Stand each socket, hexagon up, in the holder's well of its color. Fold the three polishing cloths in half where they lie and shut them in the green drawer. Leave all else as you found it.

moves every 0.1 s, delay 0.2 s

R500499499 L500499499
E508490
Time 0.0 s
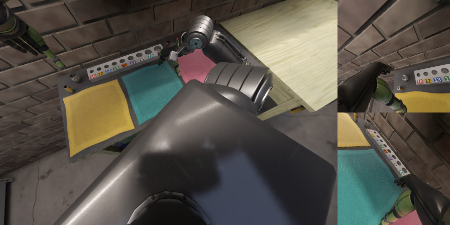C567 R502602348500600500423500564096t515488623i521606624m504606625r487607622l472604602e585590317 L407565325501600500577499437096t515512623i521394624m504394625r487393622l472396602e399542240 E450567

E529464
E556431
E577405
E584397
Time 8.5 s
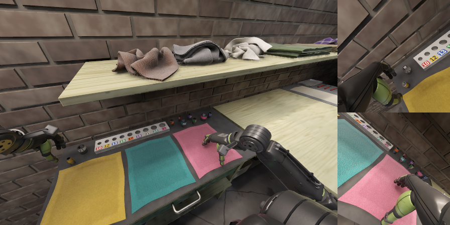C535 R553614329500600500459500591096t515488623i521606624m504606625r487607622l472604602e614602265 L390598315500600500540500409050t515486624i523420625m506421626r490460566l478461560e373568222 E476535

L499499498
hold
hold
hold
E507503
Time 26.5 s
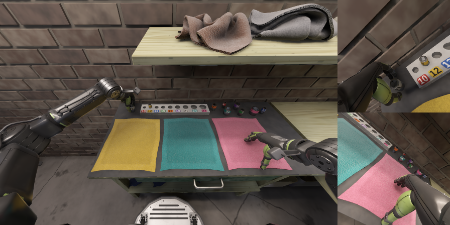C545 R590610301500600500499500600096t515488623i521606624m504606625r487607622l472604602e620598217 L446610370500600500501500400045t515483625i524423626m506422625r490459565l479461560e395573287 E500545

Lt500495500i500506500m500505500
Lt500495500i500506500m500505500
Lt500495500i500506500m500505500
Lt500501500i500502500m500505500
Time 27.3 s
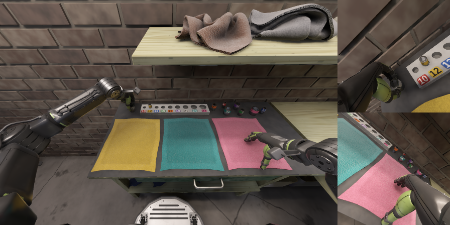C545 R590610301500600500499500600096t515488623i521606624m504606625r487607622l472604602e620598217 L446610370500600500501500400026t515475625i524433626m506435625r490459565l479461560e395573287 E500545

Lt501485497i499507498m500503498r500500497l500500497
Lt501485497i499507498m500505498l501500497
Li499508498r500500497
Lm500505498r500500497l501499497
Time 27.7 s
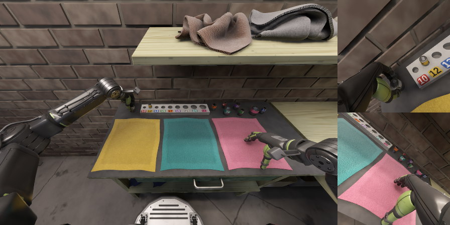C545 R590610301500600500499500600096t515488623i521606624m504606625r487607622l472604602e620598217 L446610370500600500501500400024t514473625i524434626m506435625r490460564l479461558e395573288 E500545

hold
Lt502487497r500500497
Lr500500497l500500498
hold
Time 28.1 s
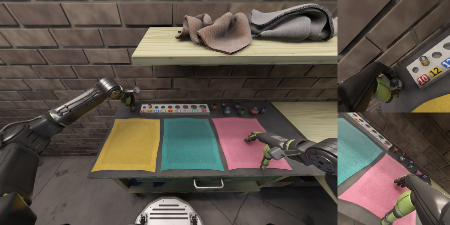C545 R590610301500600500499500600096t515488623i521606624m504606625r487607622l472604602e620598217 L446610370500600500501500400023t514473625i524434626m506436625r490460561l479460555e395573287 E500545

L500494498r500499497l500500498
L501485497
L504479496t503486496i499509497m499506498l500499499
L508479494t503484496r499499499l500499499
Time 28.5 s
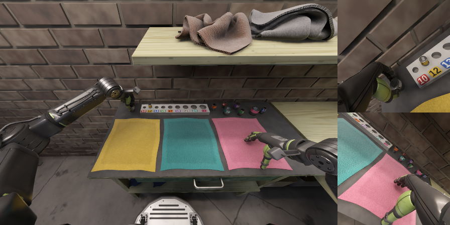C545 R590610301500600500499500600096t515488623i521606624m504606625r487607622l472604602e620598217 L447608369500600500501500400023t514473625i524434626m506436625r491459557l479460552e395572288 E500545

L513484492t503482495i498511497m500507497
L518490490t502481495r499498499l500499499
L523494488
L525495487
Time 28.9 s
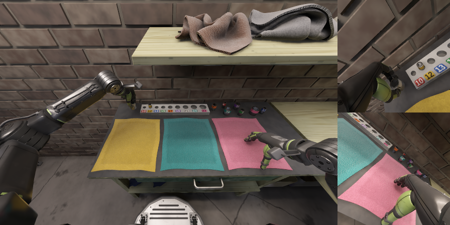C545 R590610301500600500499500600096t515488623i521606624m504606625r487607622l472604602e620598217 L451602366500600500501500400023t515473625i524434626m506436625r490458556l478459551e396570289 E500545

L527496489e512498510
L530497494e515498512
L532498497
L534498499
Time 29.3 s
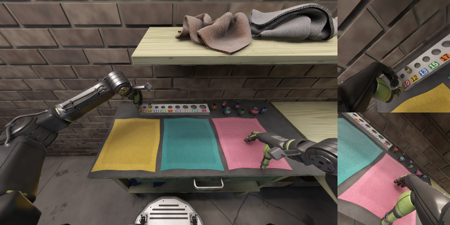C545 R590610301500600500499500600096t515488623i521606624m504606625r487607622l472604602e620598217 L462600362500600500501500400023t515473625i524434626m506436625r490457556l478458551e400570292 E500545

L535498500
L535499500
L535499501
L535499504501500500500
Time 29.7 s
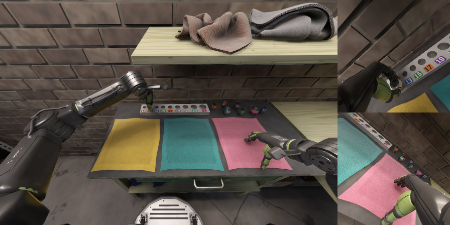C545 R590610301500600500499500600096t515488623i521606624m504606625r487607622l472604602e620598217 L480600362500600500501500400023t515473625i524434626m506436625r490457556l478458551e413570301 E500545

L534499507
L534500508e533495511
L533499508e531493509
L531499508
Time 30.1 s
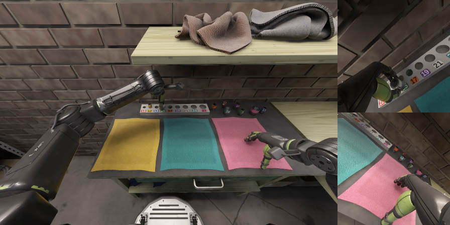C545 R590610301500600500499500600096t515488623i521606624m504606625r487607622l472604602e620598217 L493600364499600500501500400023t515473625i524434626m506436625r490457556l478458551e424570305 E500545

L529499507
L529499507
L527499506
L526500506
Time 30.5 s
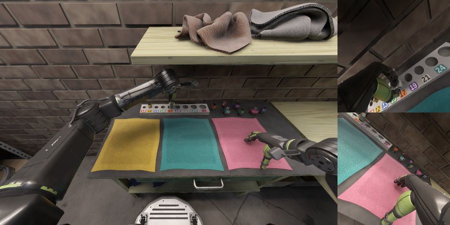C545 R590610301500600500499500600096t515488623i521606624m504606625r487607622l472604602e620598217 L507601368499600500501500400023t515473625i524434626m506436625r490457556l478458551e437568308 E500545

L524501505
L523502504e524492500
L521502504e522488500
L521502504e522487499
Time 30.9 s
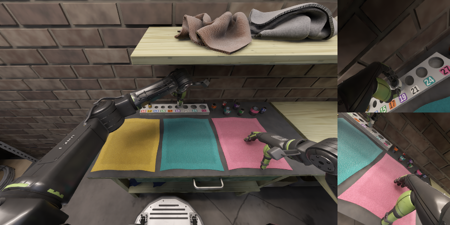C545 R590610301500600500499500600096t515488623i521606624m504606625r487607622l472604602e620598217 L518602371499600500500500400023t515473625i524434626m506436625r490457556l478458551e450567309 E500545

L516502503e519490499
hold
hold
L498498499
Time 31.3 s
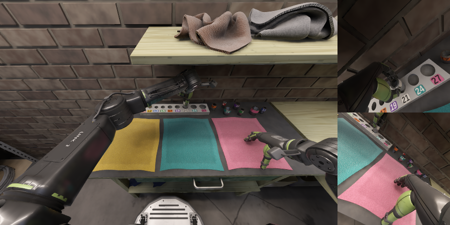C545 R590610301500600500499500600096t515488623i521606624m504606625r487607622l472604602e620598217 L526604373499600500501500400023t515473625i524434626m506436625r490457556l478458551e459562309 E500545

hold
hold
hold
L497498497
L496498496e495496501
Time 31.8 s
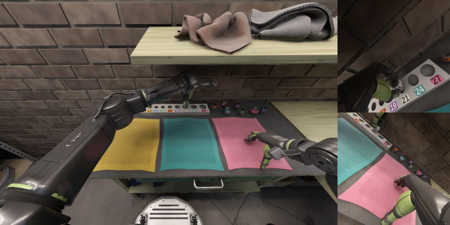C545 R590610301500600500499500600096t515488623i521606624m504606625r487607622l472604602e620598217 L526604373499600500501500400023t515473625i524434626m506436625r490457556l478458551e459562309 E500545

L496499497e496495501
L498499498e499494501
L499501499e501494501
L499502499e501494501
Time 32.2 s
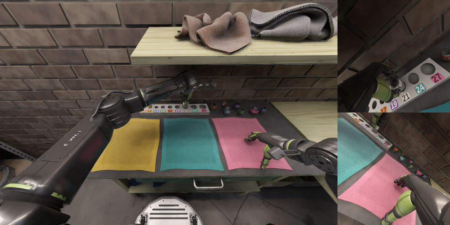C545 R590610301500600500499500600096t515488623i521606624m504606625r487607622l472604602e620598217 L525604372499600501501501400023t515473625i524434626m506436625r490457556l478458551e457561309 E500545

L499502499e500496500
L499503499e501498500
L499504499e501499500
L499505499
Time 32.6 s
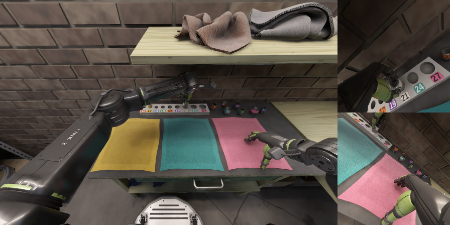C545 R590610301500600500499500600096t515488623i521606624m504606625r487607622l472604602e620598217 L525605372499600501501501400023t515473625i524434626m506436625r490457556l478458551e457559309 E500545

L499504499
L499504499m499506498
L499503499
L499503499
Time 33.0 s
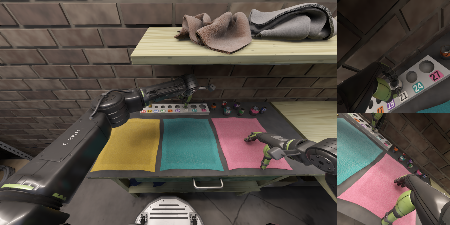C545 R590610301500600500499500600096t515488623i521606624m504606625r487607622l472604602e620598217 L525608372499600501501501400023t515473625i524434626m506436625r490457556l478458551e457559309 E500545

L499504499
L499498499
hold
hold
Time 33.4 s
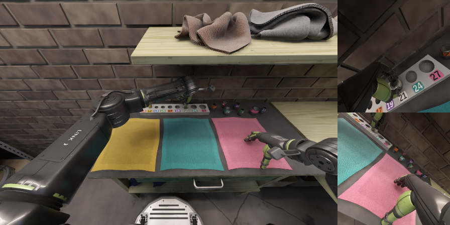C545 R590610301500600500499500600096t515488623i521606624m504606625r487607622l472604602e620598218 L525608372500600501501501400022t515472625i524434626m505436625r490457556l478458551e457560309 E500545

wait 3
L499499499t502487497i499509498m500505499
Lt501495499i500503499m500502499
Lt500501500i500499500m500499500
Lt500503500i500497500m500497500
Lt500505500i499495500m500495500
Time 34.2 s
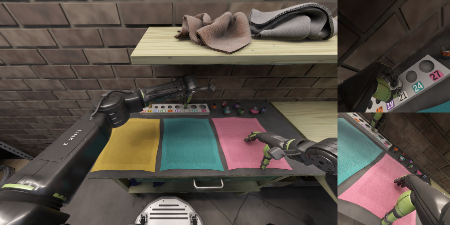C545 R590610301500600500499500600096t515488623i521606624m504606625r487607622l472604602e620598217 L525608372499600501501501400024t515473625i524433626m505436625r490457556l478458551e457560309 E500545

Lt500507500i499492500m500491500r500502504l500501504
Li500495499m501494500r500501504l500501503
Lt500502499r500502507l501502506
Li500501500r500500504l500500503
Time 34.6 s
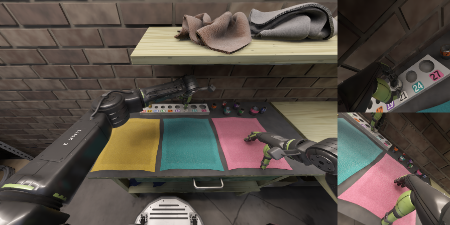C545 R590610301500600500499500600096t515488623i521606624m504606625r487607622l472604602e620598217 L525608372499600501501501400034t515478625i524428626m505430625r490457556l478459551e457560309 E500545

Li500501500r500500503l500500503
Lr500500502l500500502
Lr500500502
hold
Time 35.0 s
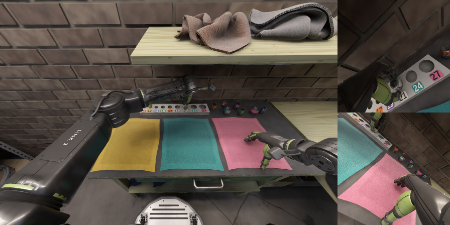C545 R590610301500600500499500600096t515488623i521606624m504606625r487607622l472604602e620598217 L525608372499600501501501400038t515480624i524427625m506427625r490459563l478460557e457560309 E500545

Lr500500502l501500501
hold
Lr500501501
Ll500501501
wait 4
Ri501500500r500492501l500499501
Ri502500500m501500500r500462496l502480507
Rm502500500r502437471l505448498
Rm502500500r502446450l507437471
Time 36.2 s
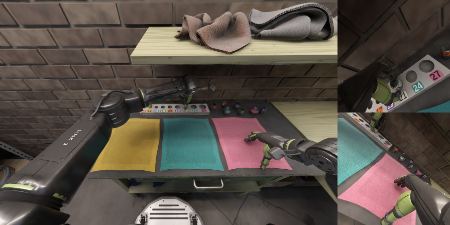C545 R590610301500600500499500600096t515488623i522605624m504606625r487602622l472603603e620598217 L525608372499600501501501400038t515480624i524427625m506427625r490460566l478461560e457560309 E500545

Ri501500500r502473451l505458452
Rr501495472
Rl500500482
hold
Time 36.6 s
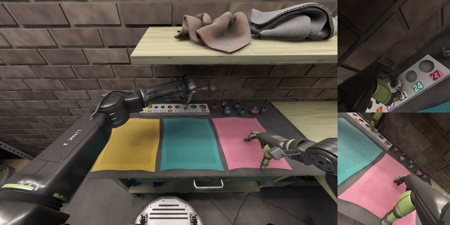C545 R590610301500600500499500600096t515488623i523606624m506606625r489540576l479538579e620598217 L525608372499600501501501400038t515480624i524427625m506427625r490460566l478461560e457560309 E500545

R499497502t500511501i500485501m500488500r500500499l501500498 L499493499t500501500i500499500m500499500
R498494507t500512501 L499483499
R498492511t500513501i500487500m500488500 L496479497t500511500i500489500m500489500
R498491512t500512500i500490500m500488500 L490483493
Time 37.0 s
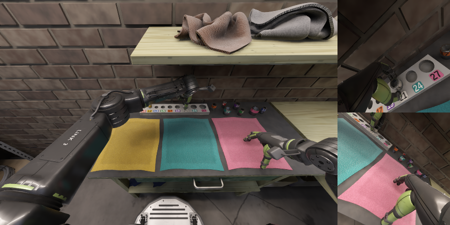C545 R590610302500600500499500600096t515490624i524602625m506604625r490540567l479538561e620598218 L525608372499600501501501400038t515480624i524427625m506427625r490460566l478461560e457560309 E500545

R498490513t500513500i500488500m500488500 L485488489
R497490513t500512500i500488500m500488500 L480493485
R497490513t500510500i500495500m500490500 L478495483
R498490514t500503500i500497500m500495500 L477495482
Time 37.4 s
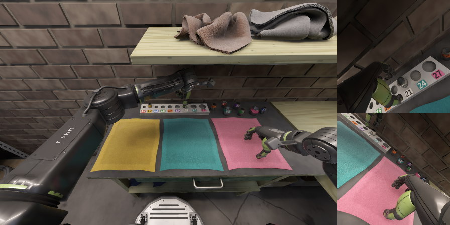C545 R589606308500600500499500600059t515509624i524581626m506585625r490540567l479539560e625591227 L521600368500600501501501400059t514490624i524416625m506416625r490460566l478461560e448557310 E500545

R497491515t500503500m500496500 L476495482e473496499
R496493516t500500499i500498500m500499500 L474495482
R494495517t500507499i500495499m500496499r500501498l500501498 L472496483
R493497518t500502500i500498500m500498500r500500499l500500499 L469498484
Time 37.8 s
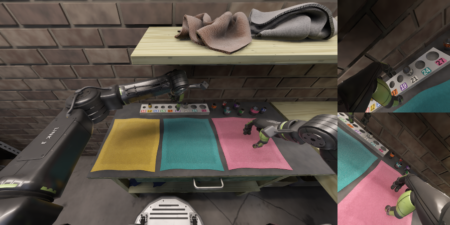C545 R589603314500600500499500600047t515515624i524577626m506578625r490540567l479539560e628586233 L512599362500600501501501400060t515491624i524416625m506416625r490460566l478461560e439556310 E500545

R493498519i500501500m501500500 L467499485
R493498520m500501500r500500501l500500501 L466498486
R492498521500501500500t500499500m500501500 L465498486499500500500
R492498522 L464499485e467499487
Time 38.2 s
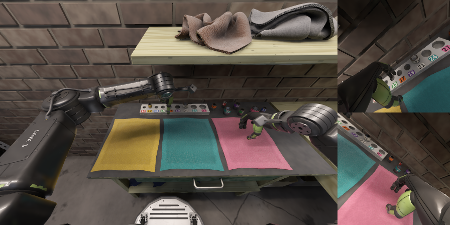C545 R586602322500600500499500600042t515518624i524575625m506575625r490540565l479539559e631579241 L499598355500600501501501400060t515491624i524416625m506416625r490460566l478461560e425557307 E500545

R492498522 L463499485e467497485
R492498522501500500500 L463498485e465498482
R491498522 L463499484e466499480
R491497522 L462498484
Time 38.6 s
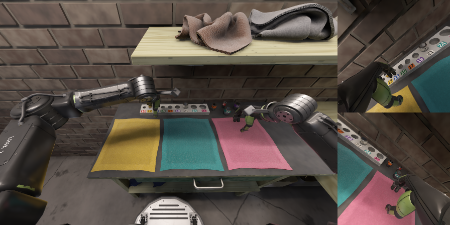C545 R582601333500600499499501600044t515518624i524576625m506576625r490540566l479539560e625584255 L482598348500600501501501400060t515491624i524416625m506416625r490460566l478461560e406556299 E500545

R491498522 L463499485
R492498522 L464498485
R492498522 L464499485
R493498521 L465499486
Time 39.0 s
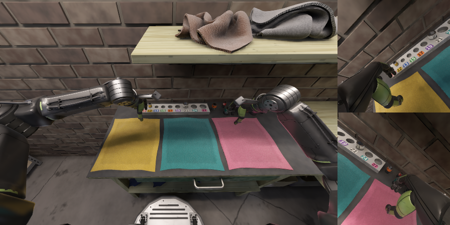C545 R579601342500600500499500600044t515517624i524576625m506576625r490540566l479539560e621587263 L468597343500600501501501400060t515491624i524416625m506416625r490460566l478461560e395556291 E500545

R493498520 L466499486
R493498519 L467498486
R493498519 L468498487
R494498518 L470499487
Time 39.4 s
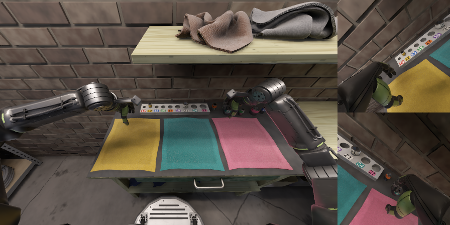C545 R576600351500600500499500600044t515517624i524576625m506576625r490540566l479539560e615588272 L453597337500600501501501400060t515491624i524416625m506416625r490460566l478461560e383556278 E500545

R494498517 L471499488499499500500e484495470
R494499517 L473499488e485494470
R495499516 L474498489500500500500
R495499515 L475499489
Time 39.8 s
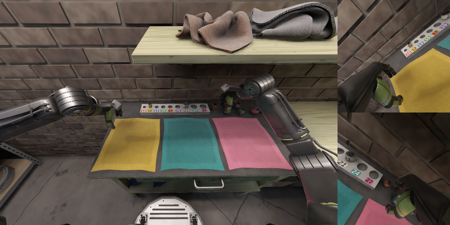C545 R573600361500600500499500600044t515517624i524576625m506576625r490540566l479539560e609588281 L438597331500600500501500400060t515491624i524416625m506416625r490460566l478461560e373555260 E500545

R495497515 L476498490
R495498514 L477499490
R496499513 L477499490
R496499513 L478499490
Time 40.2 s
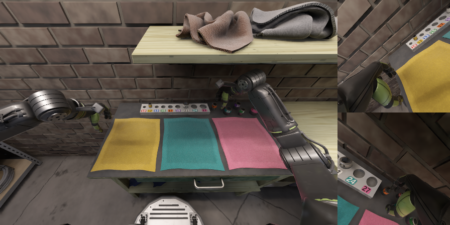C545 R571600368500600500499500600044t515517624i524576625m506576625r490540566l479539560e604587286 L427596326500600500501500400060t515491624i524416625m506416625r490460566l478461560e370554248 E500545

R497498510 L483498492
R498498505 L492498496
hold
hold
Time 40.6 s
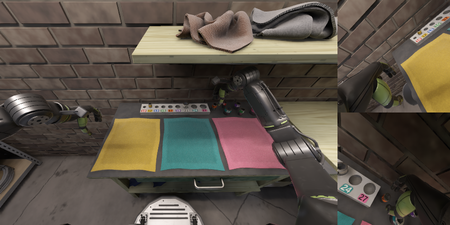C545 R569599373500600500499500600044t515517624i524576625m506576625r490540566l479539560e602586289 L419596323500600500501500400060t515491624i524416625m506416625r490460566l478461560e368553240 E500545

hold
hold
hold
R501498498 L502499499
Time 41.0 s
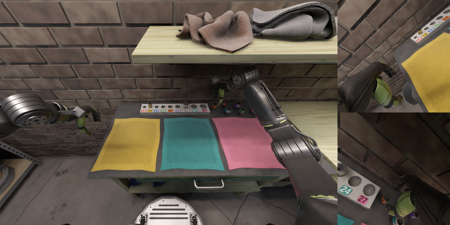C545 R569599373500600500499500600044t515517624i524576625m506576625r490540566l479539560e601586289 L419596323500600500501500400060t515491624i524416625m506416625r490460566l478461560e368553240 E500545

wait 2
R501499499
hold
R501500499t500501500i500499500
R500503499m500499500
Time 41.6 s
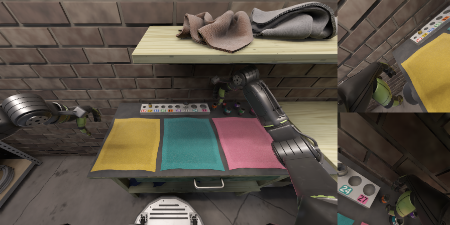C545 R569599373500600500499500600044t515517624i524576625m506576625r490540566l479539560e602586289 L419596323500600500501500400060t515491624i524416625m506416625r490460566l478461560e368553240 E500545

R500507500
R500510500
R500512500501500501500
R500513500
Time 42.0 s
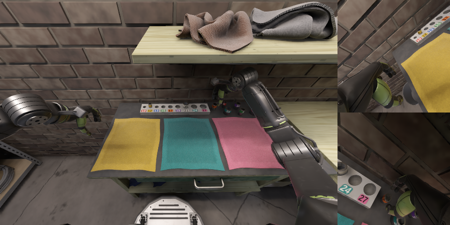C545 R569602373500600500499500600042t515518624i524575625m506575625r490540566l479539560e602587288 L419596323500600500501500400060t515491624i524416625m506416625r490460566l478461560e368553240 E500545

R500513499500500500500
R500511499
R500509499
R501505500
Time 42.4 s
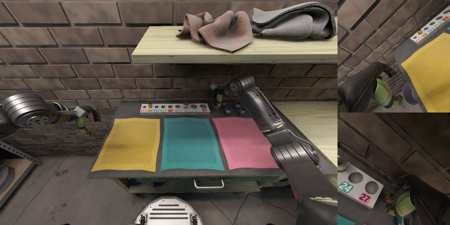C545 R568608373500600500499500600042t515518624i524575625m506575625r490540566l479539560e601589287 L419596323500600500501500400060t515491624i524416625m506416625r490460566l478461560e368553240 E500545

hold
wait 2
Rt500504500i500495500m500495500
hold
Rt500504500i500495500m500495500
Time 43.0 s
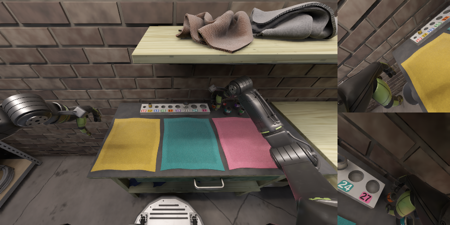C545 R569610373500600500499500600042t515518624i524575625m506575625r490540566l479539560e601591286 L419596323500600500501500400060t515491624i524416625m506416625r490460566l478461560e368553240 E500545

Rt500504500i500495500m500495500
Ri500495500m500495500
Rt500504500i500495500m500495500
Rt500504500i500495500m500495500
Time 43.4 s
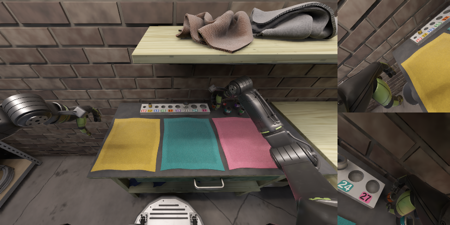C545 R569610373500600500499500600032t515523624i524569625m506569625r490540566l479539560e601591286 L419596323500600500501500400060t515491624i524416625m506416625r490460566l478461560e368553240 E500545

Rt500504500i500495500m500495500
Rt500504500i500495500m500495500
Rt500501500i500499500m500499500
Rt500508498i499497498m500498498r500500499l500500499
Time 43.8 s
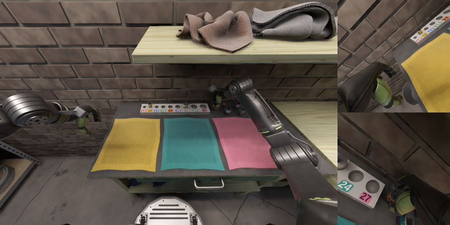C545 R569610374500600500499500600022t515527624i524564626m506563625r490540566l479539560e601591286 L419596323500600500501500400060t515491624i524416625m506416625r490460566l478461560e368553240 E500545

Rt501515496i499494498m500495497r500500497l501500497
Rt502518495i499492498m500493497
Rt502516495r500500497
Rt502516495i498491497m500492497r500500497l501500497
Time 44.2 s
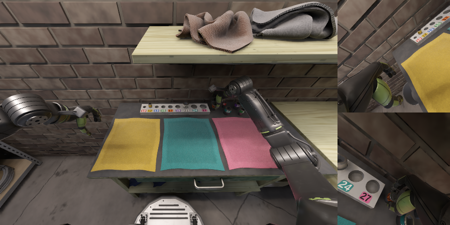C545 R569610373500600500499500600019t515528624i524563625m506562625r490540564l479539558e601591286 L419596323500600500501500400060t515491624i524416625m506416625r490460566l478461560e368553240 E500545

Ri498490497
Rr500500497
Rr500500497l500500498
hold
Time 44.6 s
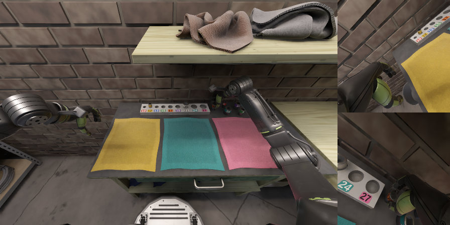C545 R569610374500600500499500600018t515529624i524562626m507562625r490540561l479539555e601591286 L419596323500600500501500400060t515491624i524416625m506416625r490460566l478461560e368553240 E500545

Rm499492497r500501497l500501498
hold
R500495498
R499487497r499501499l500501499
R498480497
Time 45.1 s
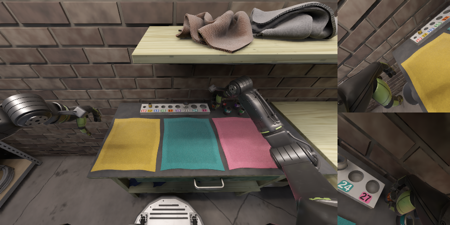C545 R569610374500600500499500600018t515529624i524562626m506561625r490541557l479540552e601591286 L419596323500600500501500400060t515491624i524416625m506416625r490460566l478461560e368553240 E500545

R497479497
R491484495t503516496r500502499l500501499
R484491493
R479496492
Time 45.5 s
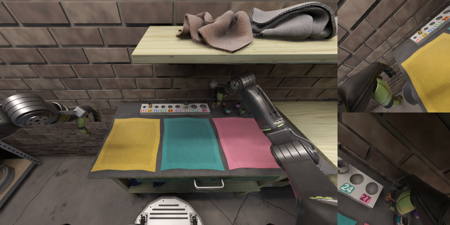C545 R568603373500600500499500600018t515529624i524562626m506561625r490541557l478541552e601588287 L419596323500600500501500400060t515491624i524416625m506416625r490460566l478461560e368553240 E500545

R477498491
R476498491
R474497490
R474497490
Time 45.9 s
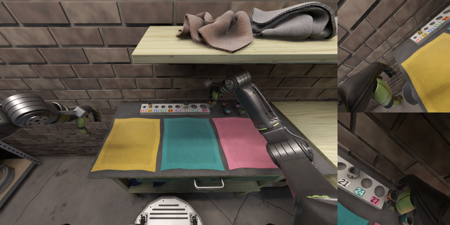C545 R559601369500600500499500600018t516529624i524562626m506561625r490543556l478542551e598589289 L419596323500600500501500400060t515491624i524416625m506416625r490460566l478461560e368553240 E500545

R473497489e489500506
R472497489
R471497489
R470498491
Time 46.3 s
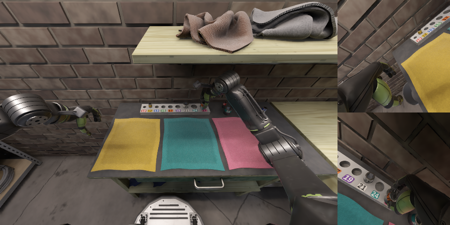C545 R548601365500600500499500600018t516529624i524562626m506561625r490543556l478542551e594590292 L419597323500600500501500400060t515491624i524416625m506416625r490460566l478461560e369553240 E500545

R470497495
R470498498
R470499500t501516495m500494498
R471499502
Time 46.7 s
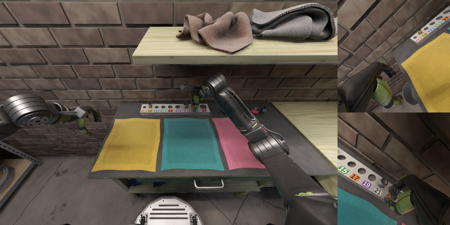C545 R534600362500600501499499600018t516529624i524562626m506561625r490543556l478542551e586591295 L419597323500600500501500400060t515491624i524416625m506416625r490460566l478461560e369553240 E500545

R473499503
R474500505
R475501506
R477500507e483491508
